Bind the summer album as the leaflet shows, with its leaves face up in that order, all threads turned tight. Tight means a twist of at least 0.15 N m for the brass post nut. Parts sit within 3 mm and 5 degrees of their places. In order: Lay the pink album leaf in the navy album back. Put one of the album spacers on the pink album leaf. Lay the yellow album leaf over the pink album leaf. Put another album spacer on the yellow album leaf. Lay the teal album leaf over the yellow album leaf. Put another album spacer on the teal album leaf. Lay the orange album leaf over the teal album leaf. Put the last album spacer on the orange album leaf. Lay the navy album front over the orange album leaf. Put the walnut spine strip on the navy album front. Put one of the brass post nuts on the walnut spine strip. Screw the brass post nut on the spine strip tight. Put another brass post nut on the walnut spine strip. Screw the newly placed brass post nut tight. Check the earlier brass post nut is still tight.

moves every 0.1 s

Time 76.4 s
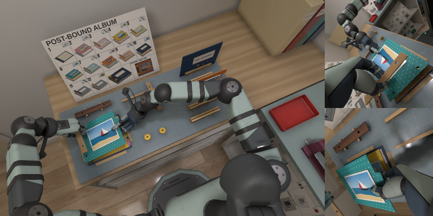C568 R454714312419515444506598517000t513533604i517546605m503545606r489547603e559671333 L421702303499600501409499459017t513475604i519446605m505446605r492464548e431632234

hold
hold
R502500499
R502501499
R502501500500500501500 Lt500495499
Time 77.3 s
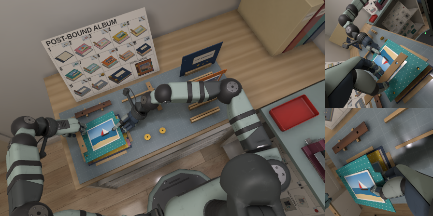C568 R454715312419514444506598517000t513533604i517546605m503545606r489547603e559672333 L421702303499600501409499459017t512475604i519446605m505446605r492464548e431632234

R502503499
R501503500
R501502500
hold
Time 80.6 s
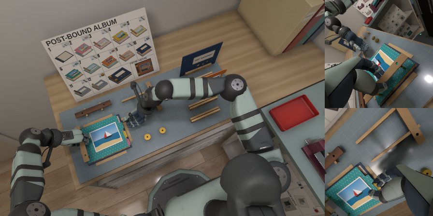C568 R465716321417540462537591516018t513525605i517555605m503555605r489555602e560662332 L421717297501600500407502463017t511475604i519446605m505446605r492464548e428636234

R501493503497500507500 L501504499
R501496501
hold
hold
hold
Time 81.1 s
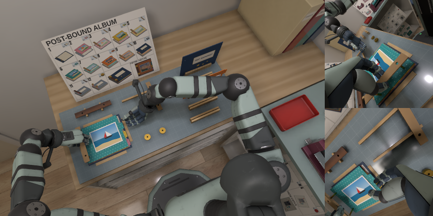C568 R465714322414534461531594514018t513525605i517555605m503555605r489555602e563664333 L421718297502600500407502463017t512475604i519446605m505446605r492464548e428636234

L502500500
L502501500500499501500
L502502499500498501500
L502502499500498501500e497503499
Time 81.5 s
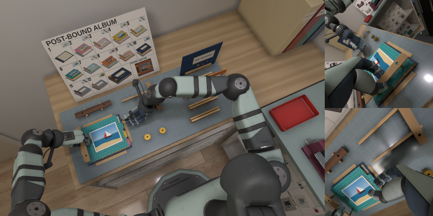C568 R465714322414534461531594514018t513525605i517555605m503555605r489555602e563664333 L421719297501600500408501461017t512475604i519446605m505446605r492464548e428636234

L501502499
L501502499
L502502500
L502502500
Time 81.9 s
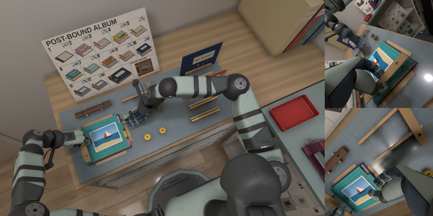C568 R465714322414534461532594514018t513525605i517555605m503555605r489555602e563663333 L421720297500600500408500461017t512475604i519446605m505446605r492464548e427637234

L501502499
L501501499
hold
hold
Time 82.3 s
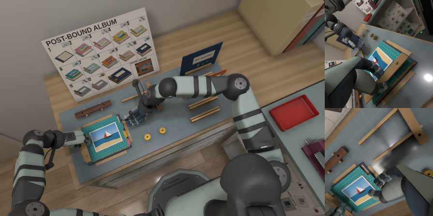C568 R465714322414534461532594514018t513525605i517555605m503555605r489555602e563663333 L421721297500600500408500461017t512475604i519446605m505446605r492464548e427637234

L502503499
L502507499
L501509500
L501508500
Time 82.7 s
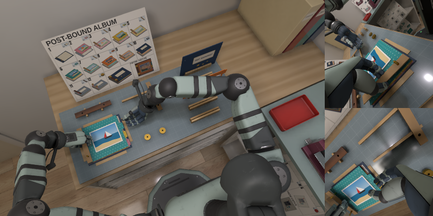C568 R465714322414534461532594514018t513525605i517555605m503555605r489555602e563663333 L421724297500600500408500461017t512475604i519446605m505446605r492464548e426638235

Lt502494498
L501500499
hold
hold
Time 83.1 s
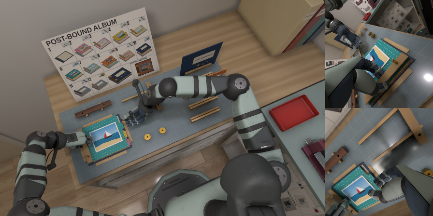C568 R465714322414534461532594514018t513525605i517555605m503555605r489555602e563663333 L421725297500600500408500461017t513475604i519446605m505446605r492464548e426639235

R505494500502499502500 Lt501496499
R510488501505498503500 Lt500499500i500501500m500501500
R517480503509497505500 Lt500501500i500499500m500499500
R523472504512497507500 L502498499
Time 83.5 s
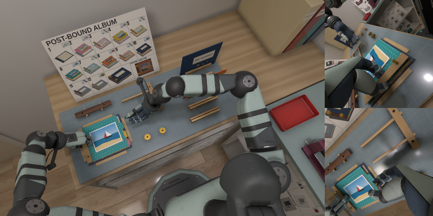C568 R470707323414533462525594524018t513525605i517555605m503555605r489555602e568661334 L421725297500600500408500461019t512477604i519445605m505446605r492464548e426639235

R526467505514496508500 L502495499t500501500i500499500m500499500
R527466505515496508500 L502490499t500501500i500499500m500499500
R527466505515496508500 L503482501t500502500i500498500m500498500
R528466506515495508500e535493497 L507476504m500498500
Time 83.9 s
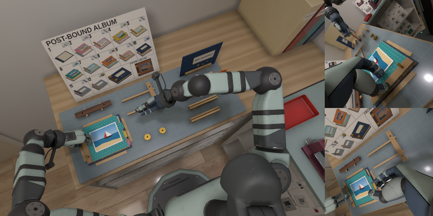C568 R480694326412531464513589543018t513525605i517555605m503555605r489555602e584654334 L421721297500600500408500461021t512478604i519444605m505444605r492464548e427637234

R530470508515495508500 L516477511i500498500m500498500r500501503
R534474511515496509500 L525482518t500501500m500498500r500502505
R539482516514496509500 L534489526r500502506
R543489520514495508500 L540496531t500501500i501499500
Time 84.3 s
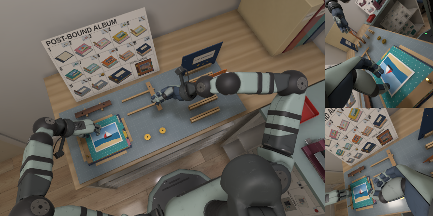C568 R497682332410527464497576565018t513525605i517555605m503555605r489555602e603654331 L433713307500600500408500461024t512479604i519442605m505442605r492466553e430634237

R545494522514495507500 L542499532500499500500r500500503
R546496523514496507500 L542500532
R546496523514496508500 L541499531
R547496523513496508500 L541499531
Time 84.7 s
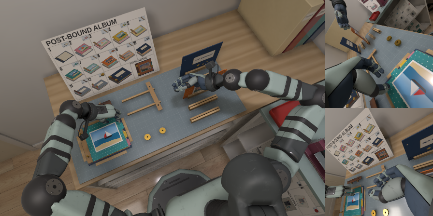C568 R517680343410524464484559579018t513525605i517555605m503555605r489555602e626663323 L451713322500600500408500460025t512479604i520441605m505442605r492466555e434634248

R547496523513496508500 L541499531
R546496523514496508500 L541499531
R545496523514495507500 L541499531
R546496523514495507500 L540499531501499499500
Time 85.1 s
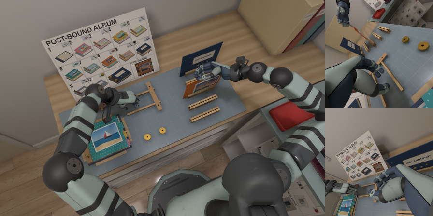C568 R538679354410520462472539588018t513525605i517555605m503555605r489555602e642672310 L470713337500600500408500460025t512479604i520441605m505442605r492466555e442636261

R546496523514496508500 L540500531
R545496523514496508500 L540500531
R545496523514496508500 L537502528
R544497523514496507500 L531506524
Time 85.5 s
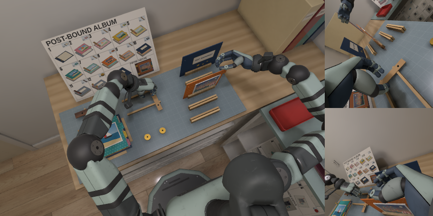C568 R558677365409517461464516592018t513525605i517555605m503555605r489555602e648676301 L486714351501600500409501459025t512479604i520441605m505442605r492466555e452641274

R541499521513496507500 L521512517
R537505518511497507500 L512517509
R527518513508498505500 L504516502
R517530508506498503500 L500512499
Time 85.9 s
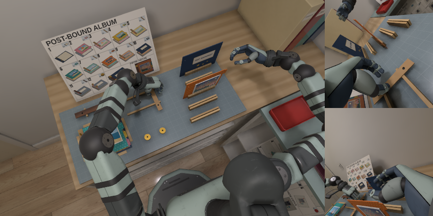C568 R573683373410515460459499591018t513525605i517555605m503555605r489555602e649678300 L491720355501600500409501459025t512479604i520441605m505442605r492466555e457647280

R508541504
R503548501
R501548499 L499500499
R501544499
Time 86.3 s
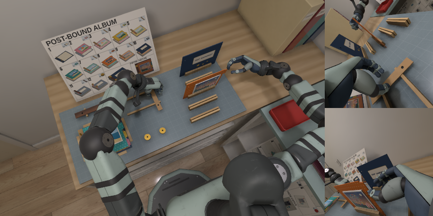C568 R575701374410515459458497591018t513525605i517555605m503555605r489555602e648680302 L491721355501600501409501459025t512479604i520441605m505442605r492466555e457648281

R500533499
R499521499
R499509499
hold
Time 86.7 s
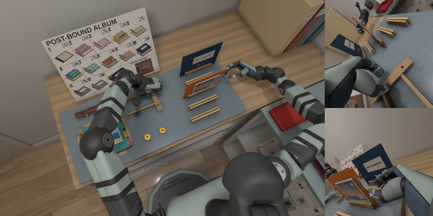C568 R575712374410515459458497591018t513525605i517555605m503555605r489555602e646682305 L491721355501600501409501459025t512479604i520441605m505442605r492466555e456648281

hold
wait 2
R498499499 L499499498
R497498498 L498500498
hold
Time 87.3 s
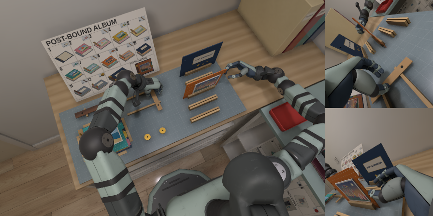C568 R575712374410515459458497591018t513525605i517555605m503555605r489555602e646682305 L491722355501600501409501459025t512479604i520441605m505442605r492466555e456648280

hold
hold
R496499496 L499501499
R491500494 L499504499
R485501491 L500507498
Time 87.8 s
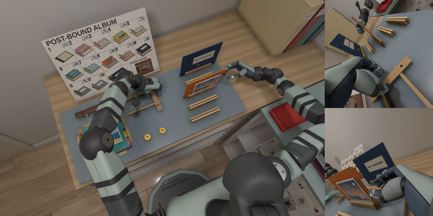C568 R573712373410515459458497591018t513525605i517555605m503555605r489555602e646682305 L491723355501600501409501459025t512479604i520441605m505442605r492466555e456648281

R481501490 L500508498
R480501490 L499508499
R481502490 L499506499
R485502492 L500504498
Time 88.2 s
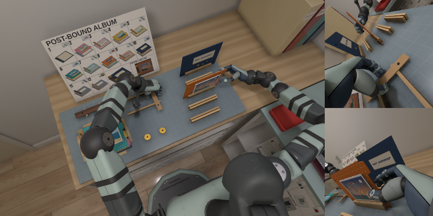C568 R564713369410515459458497591018t513525605i517555605m503555605r489555602e646682305 L490726355501600501409501459025t512479604i520441605m505442605r492466555e456650282

R489501494 L500503498
R494500496
hold
hold
Rt500502500i501498500m500499500r500499500 Lt501499500i500501500m500501500
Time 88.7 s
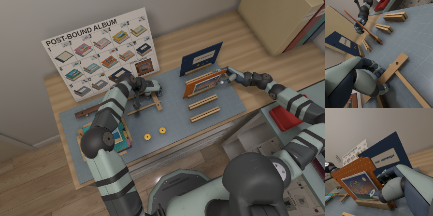C568 R562714368410515459458497591018t513525605i517555605m503555605r489555602e646682305 L491727355501600501409501459025t512479604i520441605m505442605r492466555e456650282

Rt500505500i501495500m500495500r500496500 Lt501496500i500504500m500504500
Rr500496500
Rt500505500i500495500m500495500r500495500 Li500504500m500504500
Rt500505500i500495500m500495500r500495500 Li500501500m500501500
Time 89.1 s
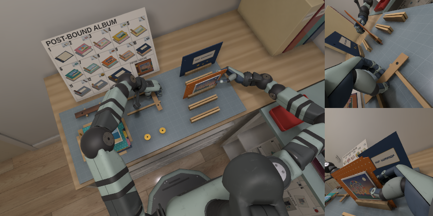C568 R562714368410515459458497591007t513530605i518549605m504549605r489550602e646682305 L491727355501600501409501459019t513476604i520445605m505445605r492466555e456650282

Ri500495500m500495500r500495500 Lt500495499i499502499m500502499r500500498
Rt500505500i500494500m500495500r500495500 Lt500494498
Rt500501500i500497500m500499500r500495500 Lt500493498i499503499m500503499r500500497
Rt500508497i499496498m500499499 Lt500495499
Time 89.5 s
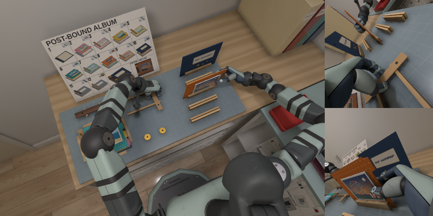C568 R562714368410515459458497591003t513531605i518546606m503546606r489545603e646682305 L491727355501600501409501459017t513475604i519445605m505446605r492466553e456650282

Rt501515494i499494497m500497498r501498499 Lr500500498
Rt502519492i499492496m500496498r501496499 Lr500500498
Rt502517493i499491496m500496498r501496498 Li500502500r500500498
Rt502517493i499490496m500495498
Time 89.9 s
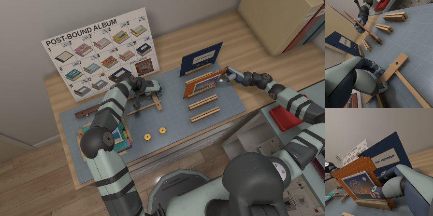C568 R562714368410516459458497591000t513533604i517546605m503546605r489545603e646682305 L491727355501600501409501459017t513475604i520446605m505446605r492466551e456650282

Lr500499498
hold
Rr500503500
Ri500492497
Rr500503500
Rr500502500
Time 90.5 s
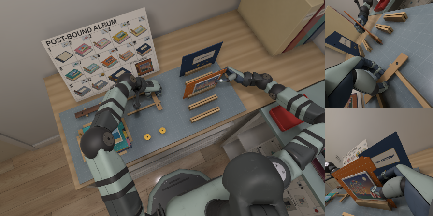C568 R562714368410515459458497591000t513533604i518546606m503546605r489549603e646682305 L491727355501600501409501459017t513475604i520446605m505446605r492465549e456650282

Rr500501500
Rr500499500
hold
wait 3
R500495498 L500497499
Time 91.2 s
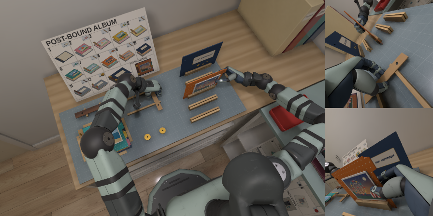C568 R562714368410515459458497591000t513533604i518546606m503546605r489548603e646682305 L491727355501600501409501459017t513475604i520446605m505446605r492465549e456650282

R500491498 L500495499
R499484498 L500490498
R499478498 L499484498
R495472496497500498500 L499476498
